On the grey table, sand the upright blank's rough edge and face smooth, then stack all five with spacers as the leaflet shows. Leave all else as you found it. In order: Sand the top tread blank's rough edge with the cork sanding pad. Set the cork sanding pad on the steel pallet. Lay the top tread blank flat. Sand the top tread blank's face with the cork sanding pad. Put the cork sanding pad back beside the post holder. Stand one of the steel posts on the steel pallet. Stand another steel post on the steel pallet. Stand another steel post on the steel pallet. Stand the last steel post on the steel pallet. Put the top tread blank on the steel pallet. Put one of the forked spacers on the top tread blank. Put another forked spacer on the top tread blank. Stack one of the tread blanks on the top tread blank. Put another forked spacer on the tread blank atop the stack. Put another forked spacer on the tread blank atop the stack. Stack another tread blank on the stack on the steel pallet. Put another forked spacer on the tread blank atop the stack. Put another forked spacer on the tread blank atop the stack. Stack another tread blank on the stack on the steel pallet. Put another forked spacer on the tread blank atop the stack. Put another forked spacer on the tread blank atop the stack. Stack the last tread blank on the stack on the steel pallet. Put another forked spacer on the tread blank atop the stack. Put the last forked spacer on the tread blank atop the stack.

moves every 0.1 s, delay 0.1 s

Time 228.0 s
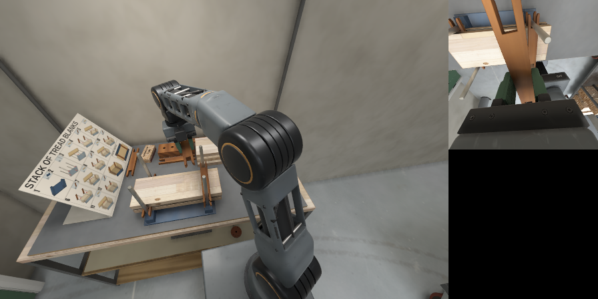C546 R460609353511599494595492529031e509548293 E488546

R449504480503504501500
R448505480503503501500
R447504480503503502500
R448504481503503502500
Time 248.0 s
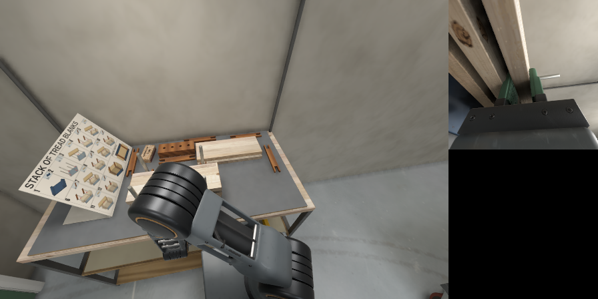C546 R450648335483500598500400500026e475566281 E488546

hold
hold
hold
hold
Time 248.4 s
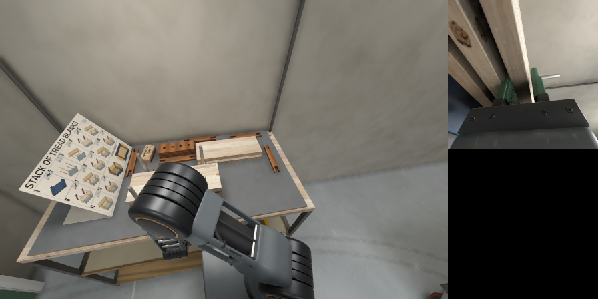C546 R450648335483500598500400500027e475566281 E488546

hold
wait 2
R502501490
R504501479
R505501469500499499500
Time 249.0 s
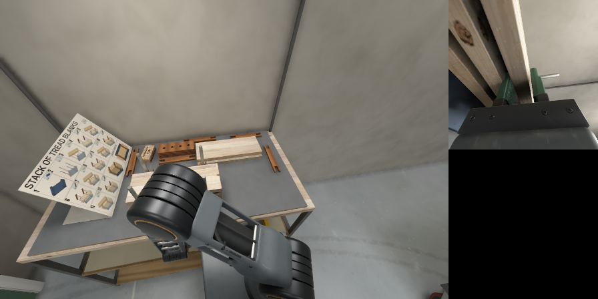C546 R450648332483500598499400500028e475565280 E488546

R502499467499497500486
R494498467495492501500
R485496470491488504500
R482491484485487508500
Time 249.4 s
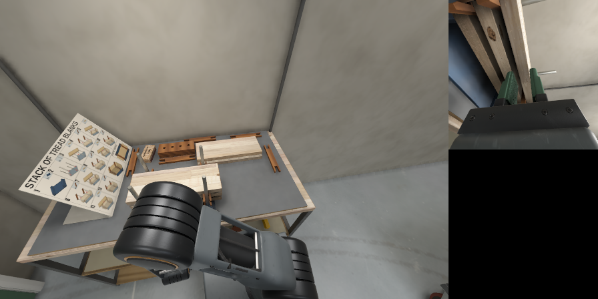C546 R449648319474505597500400505021e475563271 E488546

R481486499479488512500
R483479514476490515500
R483474523475492516500
R482470531476493515500
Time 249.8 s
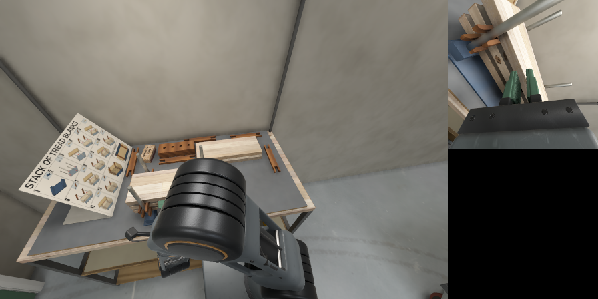C546 R441641320457526586516408535014e491551271 E488546

R482467536478494514500
R482469541480494510500
R483474545482494506500
R484483549483494500500
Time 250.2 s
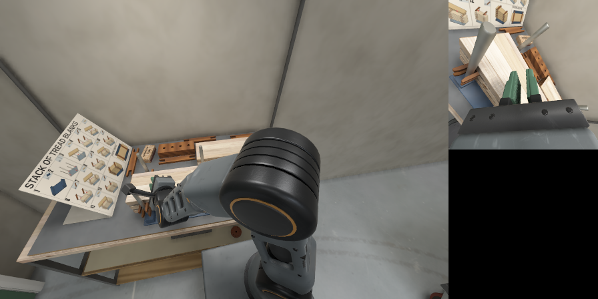C546 R434628335443542571526427563014e510543275 E488546

R487494551483493495500
R490508552483493489500
R494520551484494485500
R497530548485495483500
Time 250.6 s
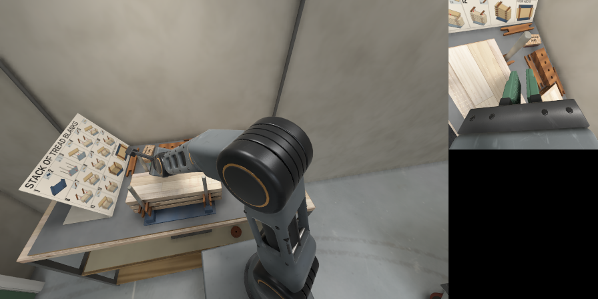C546 R429627357443563553512443581014e509545284 E488546

R501536544488497482500
R504540542491498482500
R505541540493499482500
R505541540495500483500
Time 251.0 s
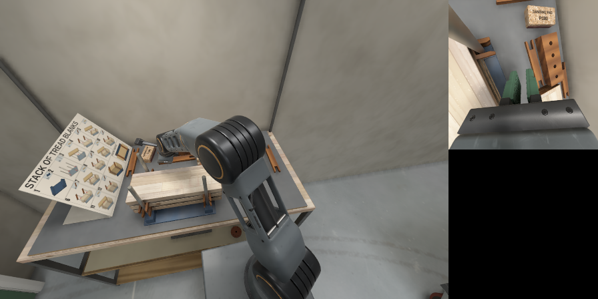C546 R429643375460584538495457590014e499556301 E488546

R505541540498500484500
R504540541500501485500
R502539542503502486500
R501535537505502488500
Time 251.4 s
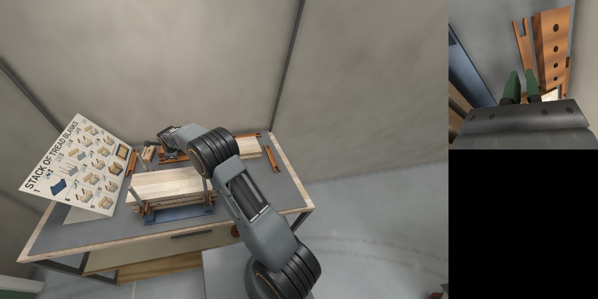C546 R431659393482592535486462591014e490574315 E488546

R500531530505501491500
R499524518504501496500
R498518507502500499500
R498509501
